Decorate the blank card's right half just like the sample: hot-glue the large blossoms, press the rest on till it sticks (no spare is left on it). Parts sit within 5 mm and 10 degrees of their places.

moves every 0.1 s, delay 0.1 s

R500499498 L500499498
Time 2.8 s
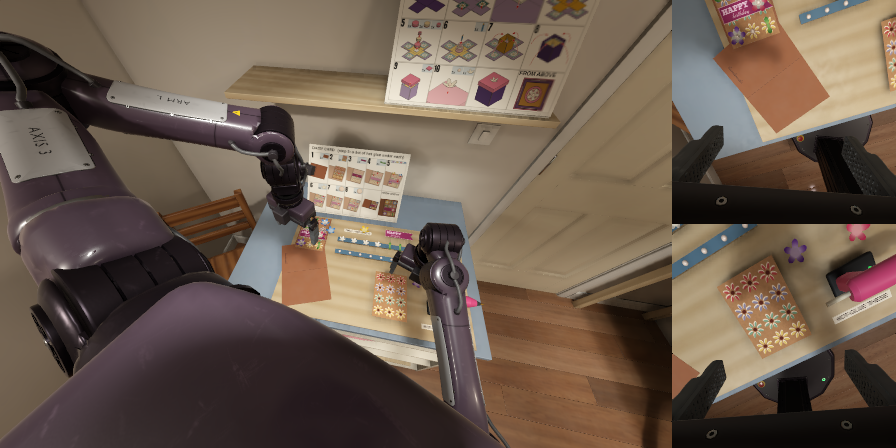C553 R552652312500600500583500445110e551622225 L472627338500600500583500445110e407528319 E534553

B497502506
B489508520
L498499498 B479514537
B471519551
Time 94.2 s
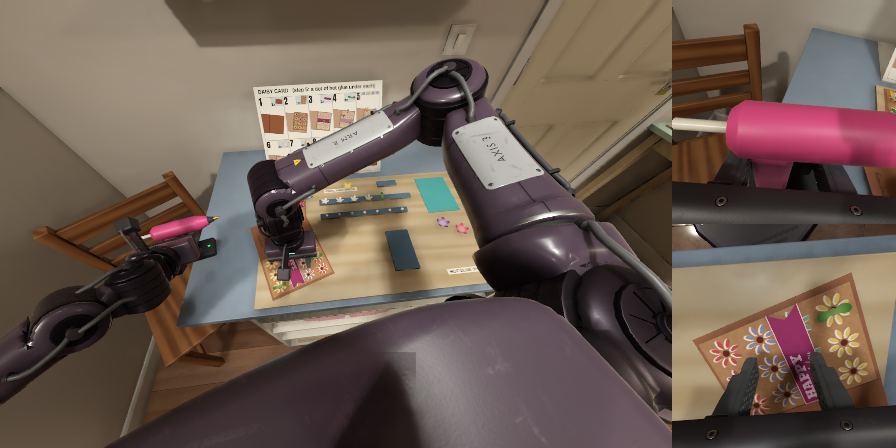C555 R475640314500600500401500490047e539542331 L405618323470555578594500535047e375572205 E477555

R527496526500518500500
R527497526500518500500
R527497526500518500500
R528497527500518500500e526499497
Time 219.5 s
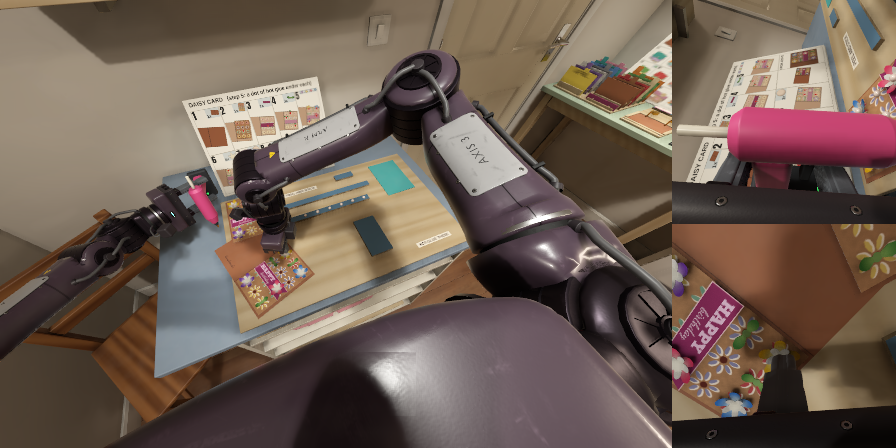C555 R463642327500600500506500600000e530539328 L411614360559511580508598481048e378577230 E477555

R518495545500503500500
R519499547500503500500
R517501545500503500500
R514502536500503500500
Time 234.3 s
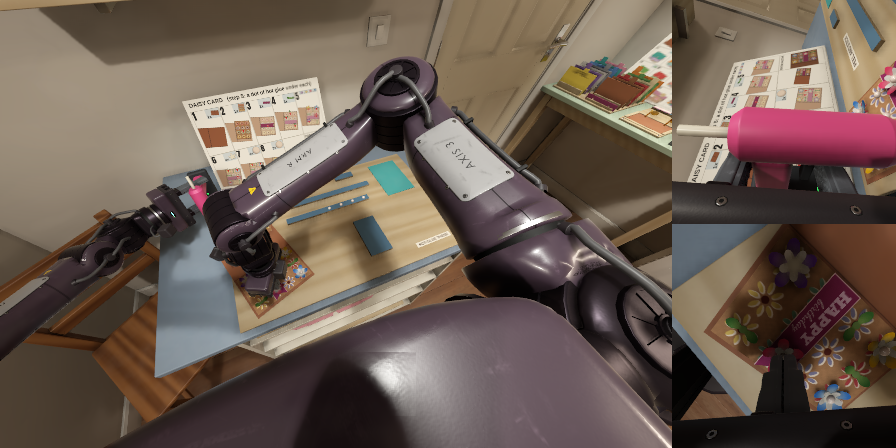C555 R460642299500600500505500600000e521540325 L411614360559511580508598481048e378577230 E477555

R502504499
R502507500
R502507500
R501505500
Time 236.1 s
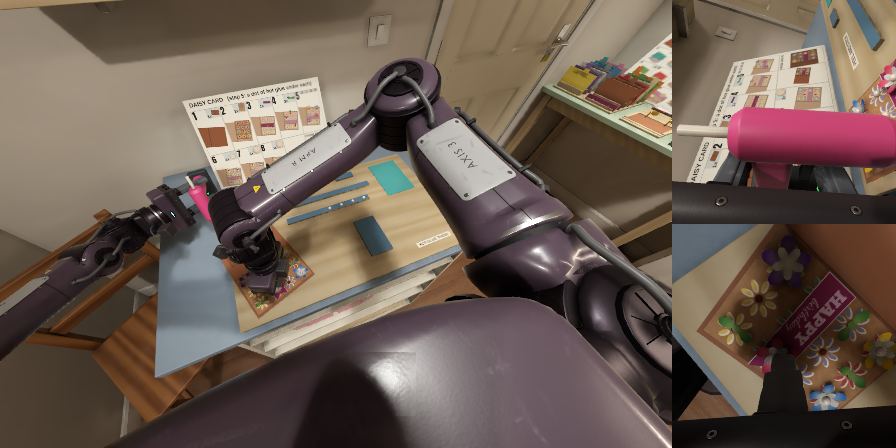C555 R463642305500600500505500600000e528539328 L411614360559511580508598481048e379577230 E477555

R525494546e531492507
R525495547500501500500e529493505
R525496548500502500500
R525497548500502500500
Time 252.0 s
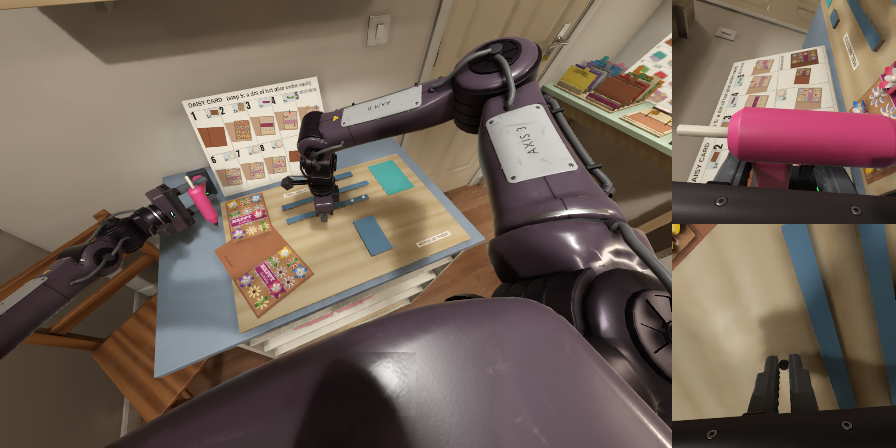C555 R486640348500600500480500598009e549535330 L411614360559511580508598481048e378577230 E477555

R470500456499483500500
R470500457500482500500
R471501457500482500500e466499495
R471502456500483501500e465499493
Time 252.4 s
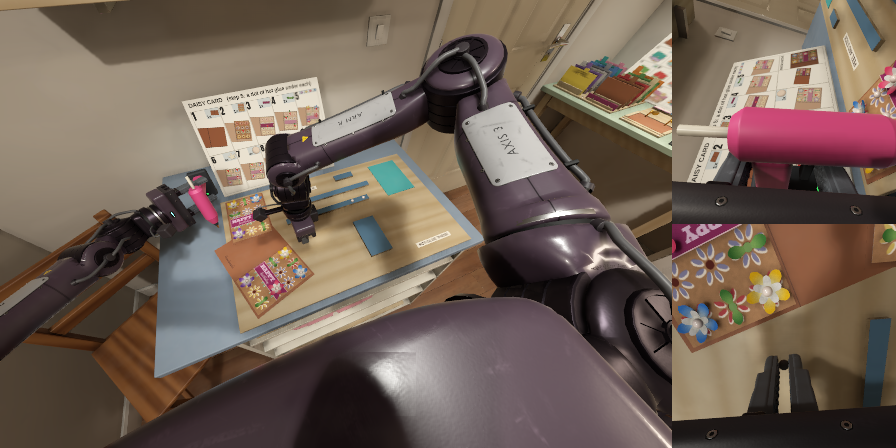C555 R474641331500600500457500590009e540536330 L411614360559511580508598481048e378577230 E477555

R473503459500484501500
R479503467500487500500
R485502478500491500500
R493501489499495501500
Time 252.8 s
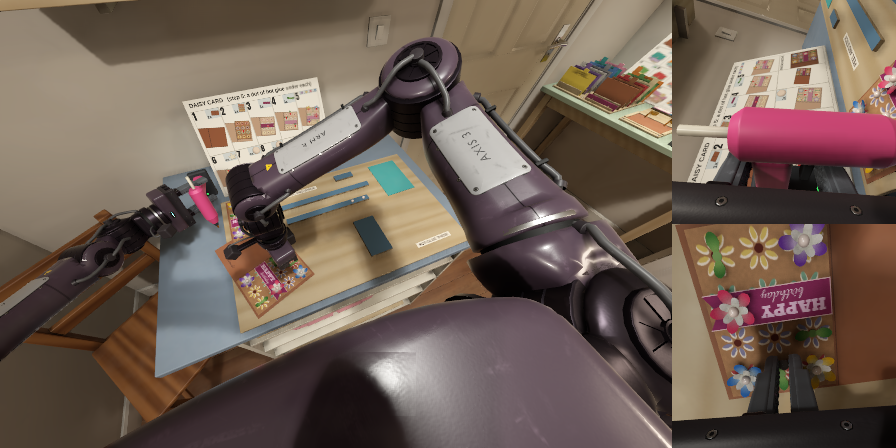C555 R462642313500600501436500577009e524536326 L411614360559511580508598481048e378577230 E477555

hold
R502499499
hold
R501500499501500500500
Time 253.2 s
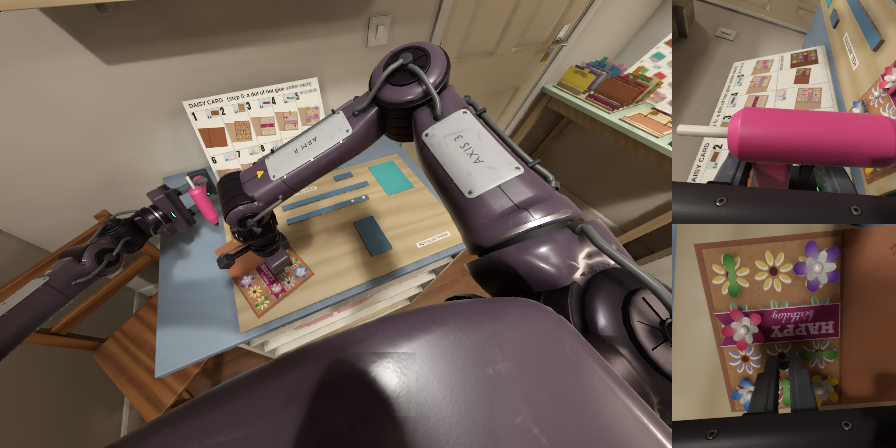C555 R460643311500600500433500575009e524537326 L411614360559511580508598481048e378577230 E477555

R502504499
R503508499
R502509499500499499500
R502507499500499499505
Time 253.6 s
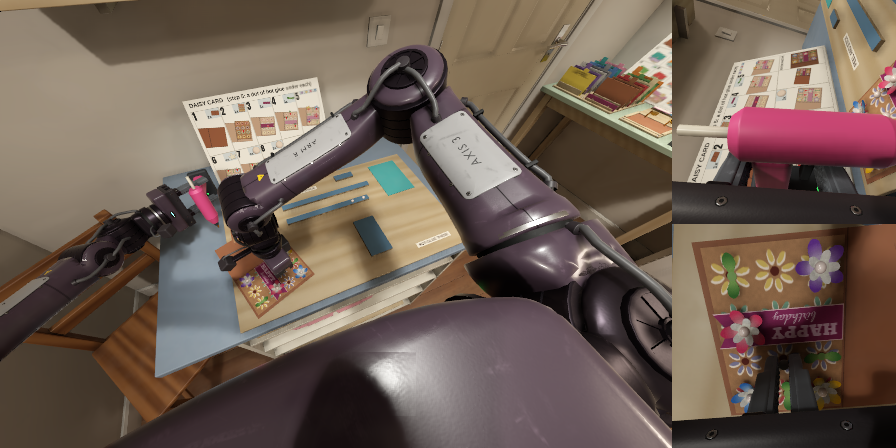C555 R461645311500600500433500574009e523538326 L411614360559511580508598481048e378577230 E477555

R501504499500500500500
hold
hold
hold
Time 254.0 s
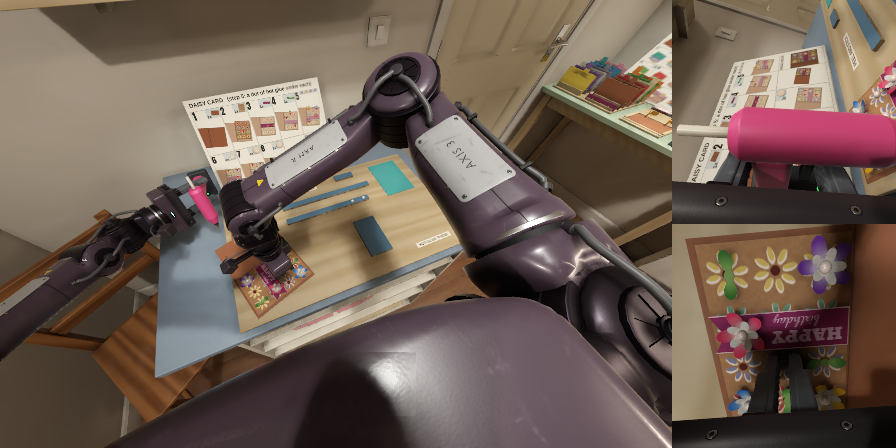C555 R461647311501600500433500574010e523539326 L411614360559511580508598481048e378577230 E477555

hold
hold
hold
R502492500
R502486500500500500486
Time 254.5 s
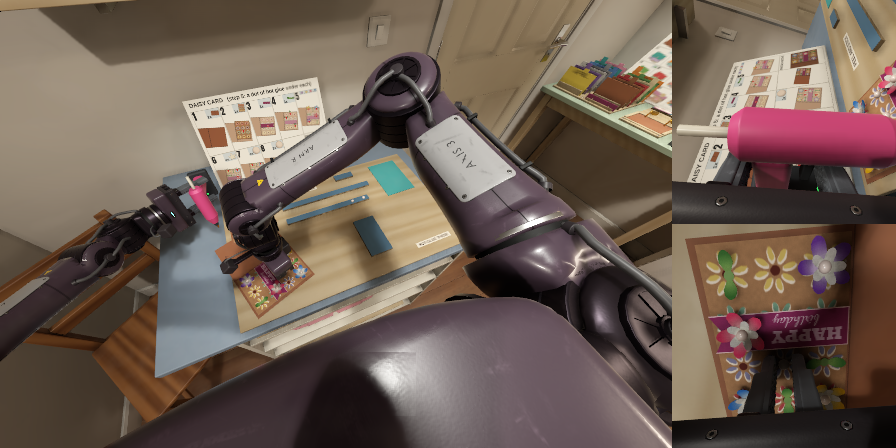C555 R461646311501600500433500574014e523538326 L411614360559511580508598481048e378577230 E477555

R501490499
hold
R501499499
hold
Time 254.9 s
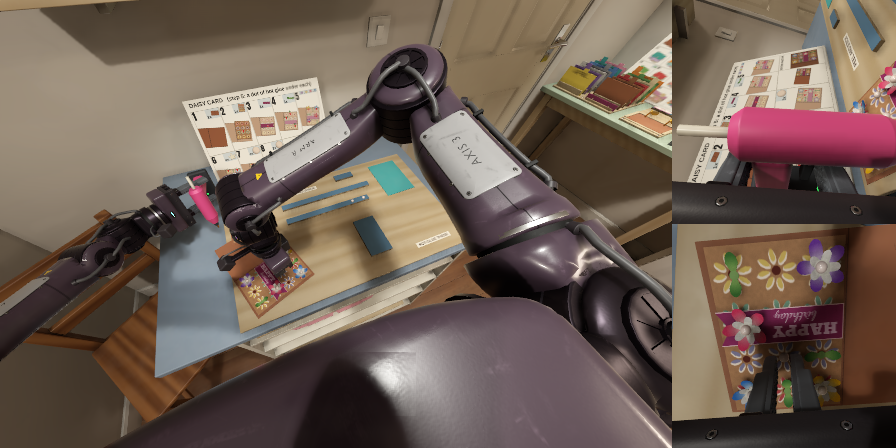C555 R461643311501600500433500574004e523537326 L411614360559511580508598481048e378577230 E477555

hold
R501500500
R502504500
R502507499
R501507499
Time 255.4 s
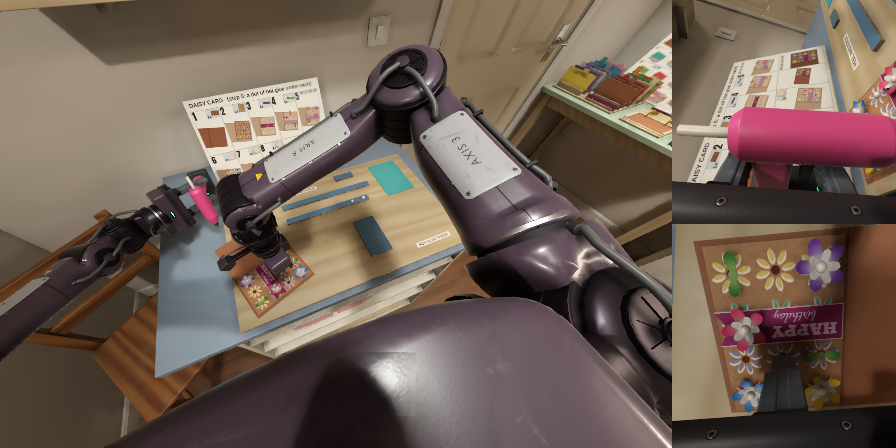C555 R461644311501600500433500574000e523538326 L411614360559511580508598481048e378577230 E477555

R501506499
R502504499
R502506499
hold
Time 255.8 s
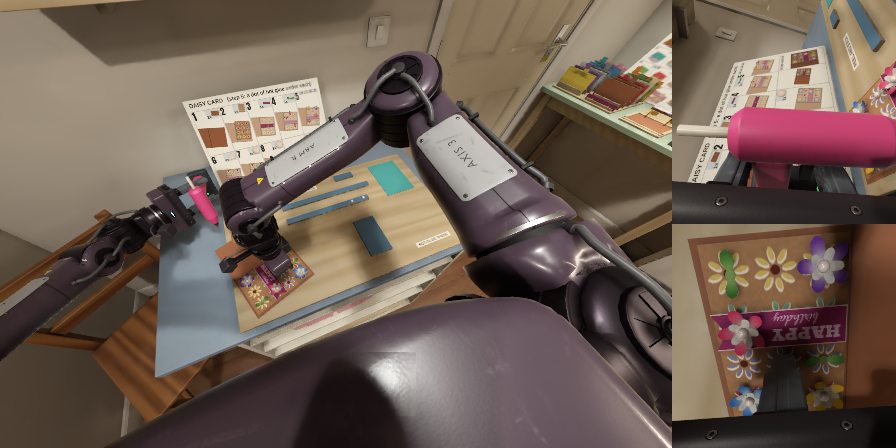C555 R461646311501600501433500574000e523539326 L411614360559511580508598481048e378577231 E477555

R502506499500500500500
hold
hold
hold
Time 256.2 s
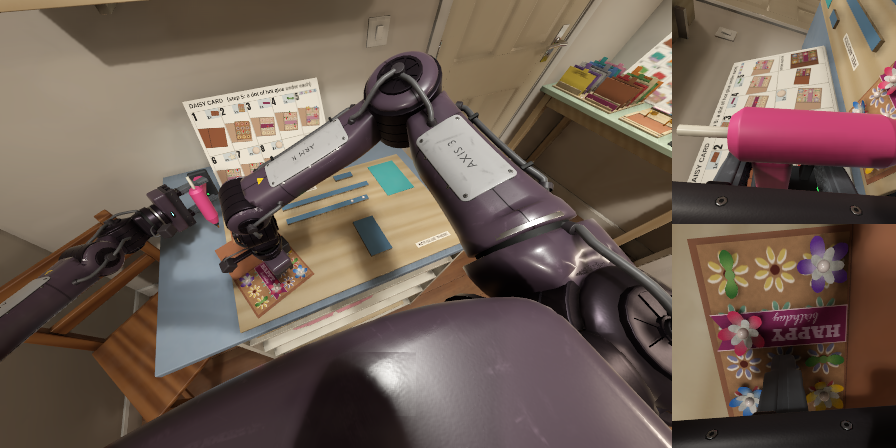C555 R461646311500600501433500574000e523539326 L411615360559511580508598481048e378577231 E477555

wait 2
R502498499e499497499
R504490501500500500519e504491500
R511484511500499501500e515487503
R521483523500498501500
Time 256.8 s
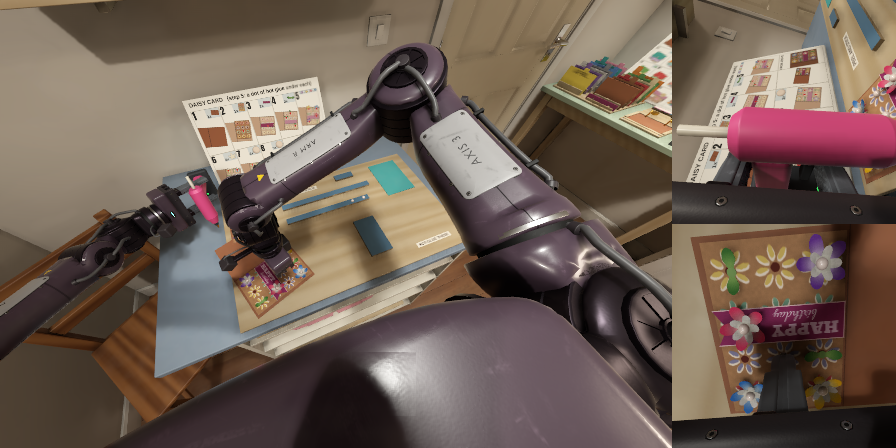C555 R462643312500600501433500574000e524537326 L411614360559511580508598481048e379577230 E477555

R529487532500497500500
R533492538500496500500
R534495540500496500500
R534496540500497500500
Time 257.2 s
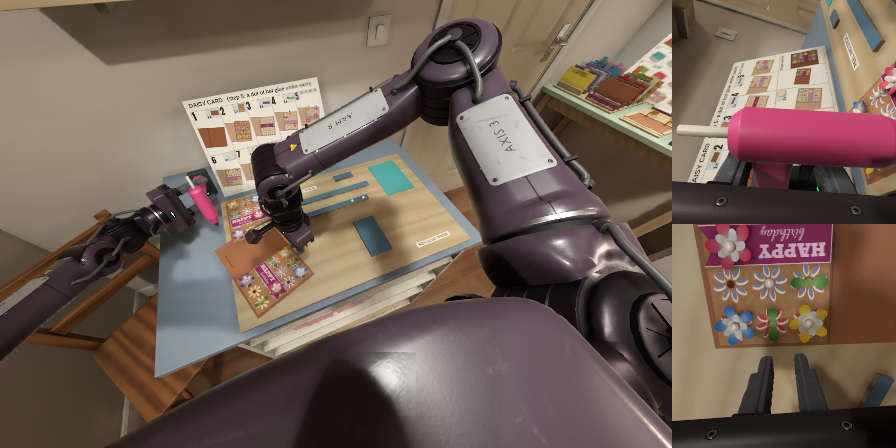C555 R476638329500600501429500570019e541531329 L411614360559511580508598481048e378577230 E477555

R535496540500497500500e528495501
R535497539500497500500e527501501
R534499540500497500500e525506501
R534501540500497500500e524511501
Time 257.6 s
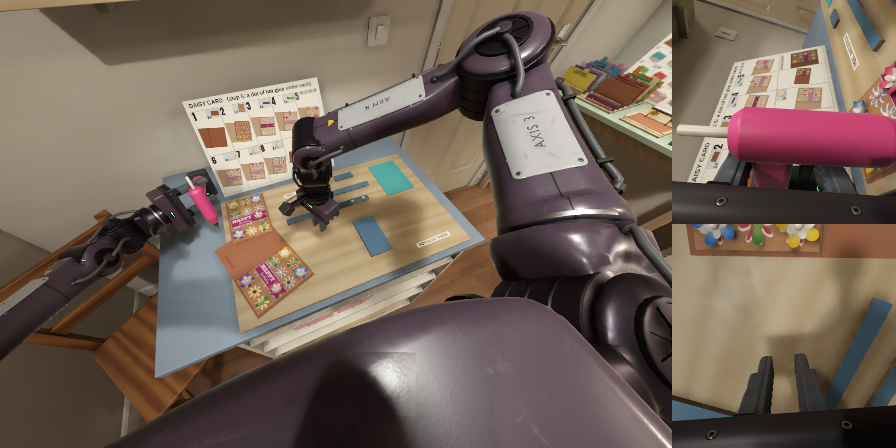C555 R489637345500600500426500567019e551530329 L411614360559511580508598481048e378577230 E477555

R535503540500497500500e521512501
R535504540500497500500e518514501
R534504539501497500500e513514501
R532504537501497500500e506511501
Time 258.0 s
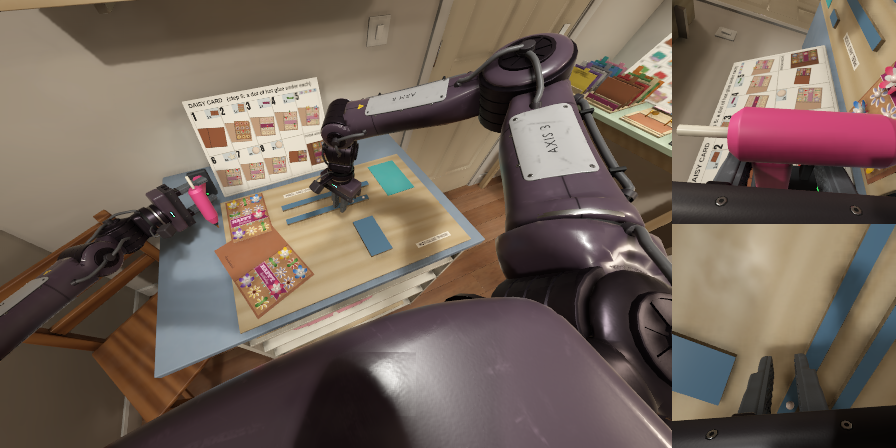C555 R504639363499600500423500564019e561535329 L411614360559511580508598481048e378577230 E477555

R526503530501497500500
R518502520
R509500509
hold
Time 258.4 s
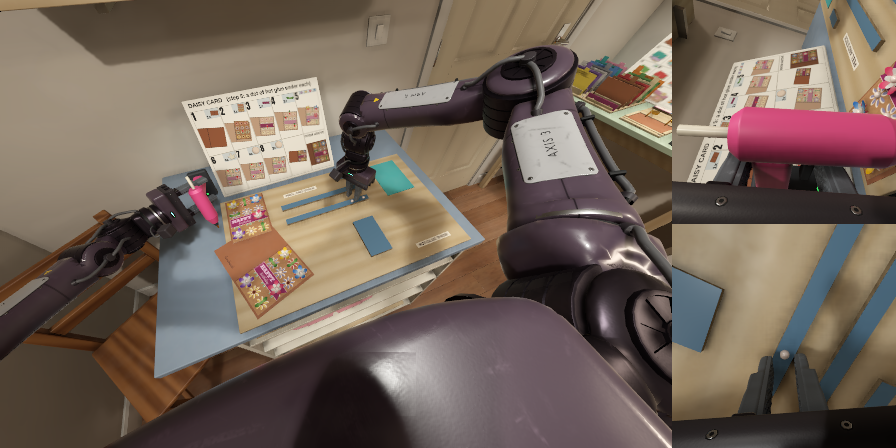C555 R513640375499600500421499561019e564538329 L411614360559511580508598481048e378577230 E477555

hold
R501499499
R501500500
R500505500500499499500
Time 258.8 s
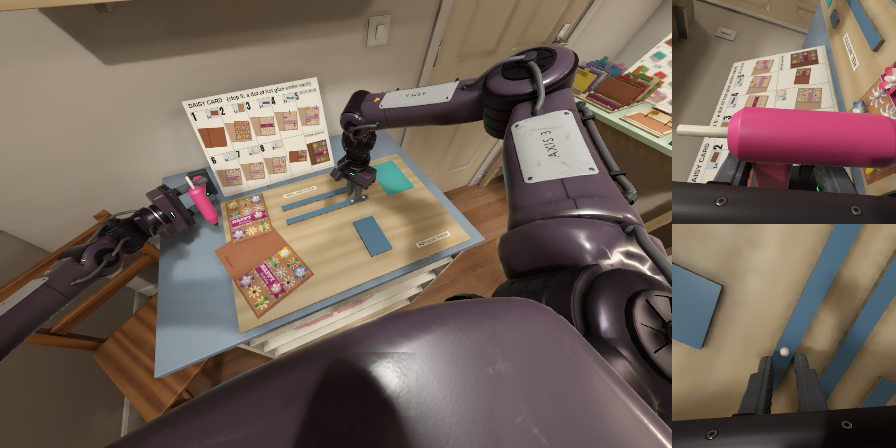C555 R514640375499600501421499561019e565538329 L411614360559511580508598481048e378577230 E477555

R499510499
R499511499
R500510499
R501506499
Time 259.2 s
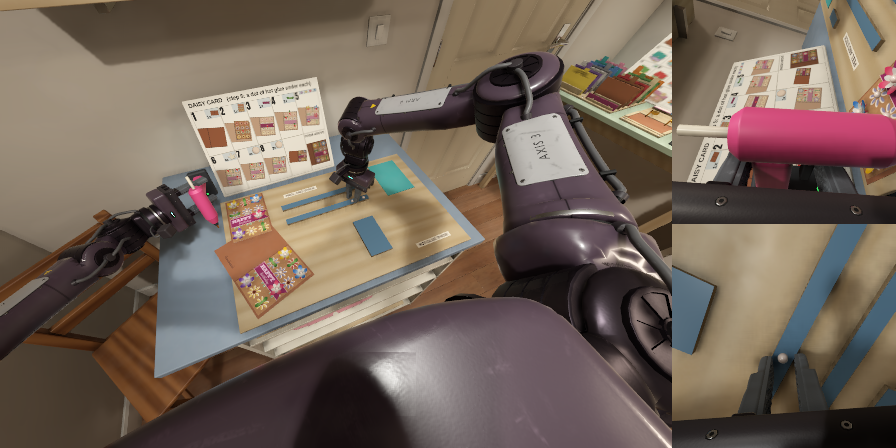C555 R513645375500600500420500560019e563540330 L411614360559511580508598481048e378577230 E477555

hold
hold
R501499498500500500489
hold
hold
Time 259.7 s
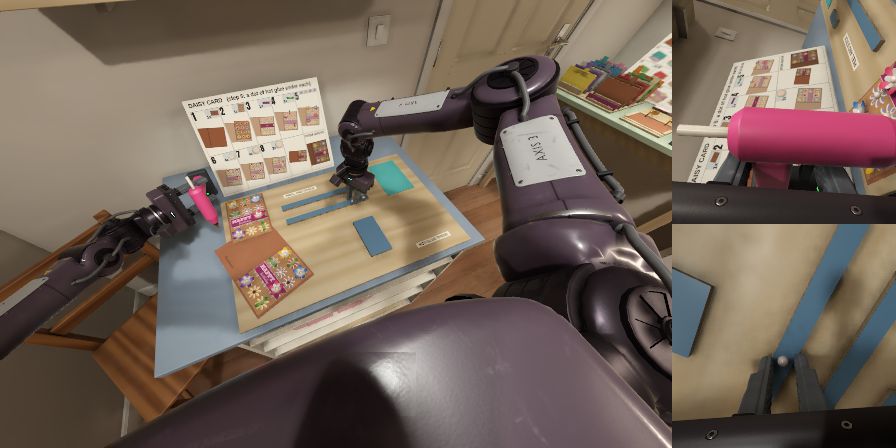C555 R513646375500600500420500560019e562541330 L411614360559511580508598481048e378577230 E477555

hold
hold
hold
hold
R501499499500500500497
